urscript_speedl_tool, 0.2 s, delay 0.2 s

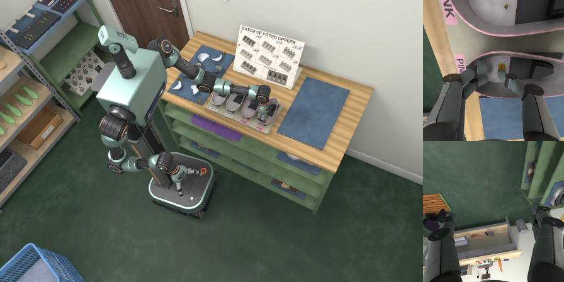R -324 1560 643, 34 93 -14, 59 -10 80, 126, tips 0 -75 146, 12 74 147, -12 74 147. L 87 1676 1097, 3 100 2, 55 -3 83, 16, tips 0 16 145, 12 -17 147, -12 -17 147. Base. Camera 1726, -12 86 49, 99 14 0

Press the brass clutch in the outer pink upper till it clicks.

speedl(in_tool([-0.002, 0.004, 0.002, 0.00, 0.00, 0.00]), a=5) # right
rq_move(0) # right
set_thumb([0.000, 0.000, 0.000]) # right
set_index([0.000, 0.000, 0.000]) # right
set_middle([0.000, 0.000, 0.000]) # right
speedl(in_tool([-0.004, 0.002, -0.060, 0.00, 0.01, 0.00]), a=5) # left
rq_move(199) # left
set_thumb([0.000, 0.008, -0.001]) # left
set_index([0.000, 0.000, 0.000]) # left
set_middle([0.000, -0.005, 0.000]) # left
set_base([0.000, 0.000, 0.00])
